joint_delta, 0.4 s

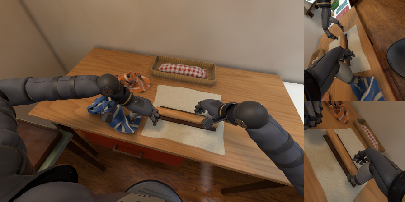R joints 32 39 -42 130 37 -84 29, 450 -112 925, 2 0 -100, 86 51 2, 50, tips 15 14 124, 21 79 125, 4 79 125, -13 80 122, -27 81 109. L joints 66 61 -82 128 83 -51 -16, 377 123 916, 0 0 -100, -19 98 0, 71, tips 15 -7 125, 21 -94 126, 4 -91 125, -12 -91 122, -28 -92 108. Torso joints 703. Base. Head 15 52. Camera 123 19 1408, 60 16 -79, 26 -97 0

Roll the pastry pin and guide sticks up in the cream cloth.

R480597542507656582352499t500500500i500500500m500499500r500500500l500500500 L495495496499498502491494t500499500i500503499m500506500r500504500l500503500 B500500500
